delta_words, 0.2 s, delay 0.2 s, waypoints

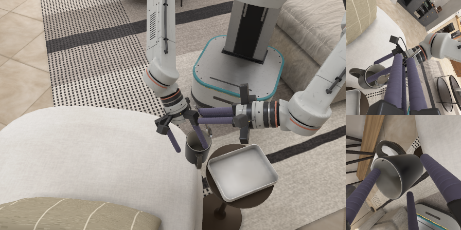R 64 720 426, 41 81 -42, -90 28 -33, 93. L 79 560 410, -90 36 23, -18 -81 56, 13. Camera 1351, 0 80 60, 100 0 0

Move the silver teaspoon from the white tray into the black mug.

R right 7 up 1 near 2 ccw 1 close 22 L left 7 down 7 tipleft 1 close 2
